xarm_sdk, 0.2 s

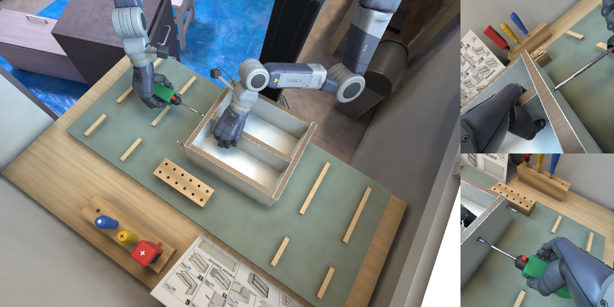R 470 -187 115, -39 31 -87, 92 3 -40, 36, tips 14 19 125, 19 69 125, 3 70 125, -12 69 122, -29 68 109. L 475 28 64, -4 0 -100, -100 3 4, 10, tips 15 -29 123, 21 -55 125, 3 -55 125, -12 -54 121, -28 -53 109. Base. Camera 798 170 840, -34 -12 -93, -49 87 7
right.set_servo_cartesian([469.9, -187.1, 115.5, -155.2, -17.4, 84.0])
right.set_gripper_position(315)
right.move_thumb(14.5, 18.8, 125.0)
right.move_index(19.1, 69.2, 125.4)
right.move_middle(3.4, 69.5, 125.1)
right.move_ring(-12.4, 69.1, 121.5)
right.move_little(-28.9, 67.5, 109.3)
left.set_servo_cartesian([475.3, 27.8, 63.8, 177.8, 0.2, -92.0])
left.set_gripper_position(92)
left.move_thumb(14.9, -29.5, 123.5)
left.move_index(21.2, -54.6, 125.4)
left.move_middle(3.2, -55.2, 125.0)
left.move_ring(-12.3, -54.4, 121.2)
left.move_little(-28.2, -53.2, 109.4)
base.move(0.0, 0.0, 0.0)

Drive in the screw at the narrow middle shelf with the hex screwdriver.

right.set_servo_cartesian([469.5, -181.5, 117.0, -153.9, -17.6, 83.3])
right.set_gripper_position(182)
right.move_thumb(25.0, 71.8, 99.0)
right.move_index(19.6, 43.3, 116.6)
right.move_middle(4.3, 55.7, 120.3)
right.move_ring(-11.6, 62.3, 119.7)
right.move_little(-27.8, 64.9, 109.0)
left.set_servo_cartesian([472.9, 26.8, 59.7, 176.8, 0.0, -91.3])
left.set_gripper_position(0)
left.move_thumb(19.7, -58.5, 111.5)
left.move_index(19.7, -37.7, 117.6)
left.move_middle(4.7, -49.1, 121.8)
left.move_ring(-11.2, -46.4, 117.3)
left.move_little(-25.6, -49.5, 108.5)
